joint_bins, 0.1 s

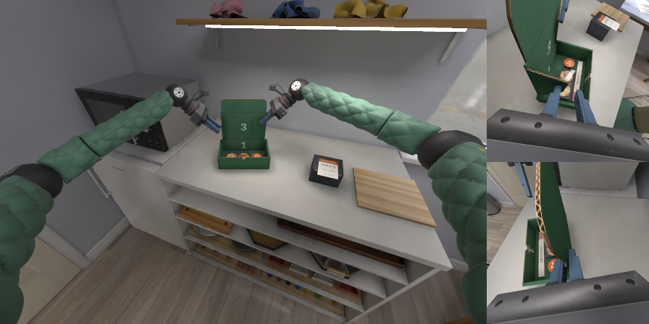R joints 83 37 -79 79 117 -65 -58, 940 -88 178, 3 71 -71, 100 2 7, 7. L joints 71 41 -62 90 106 -72 -46, 875 117 175, 1 -71 -71, -100 -2 0, 27. Torso joints 649. Base. Head 0 38. Camera 154 1 560, 78 0 -62, 0 -100 0

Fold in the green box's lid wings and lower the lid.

129 133 125 138 120 141 127 1 128 129 126 129 129 129 127 44 128 128 128 128 128 128
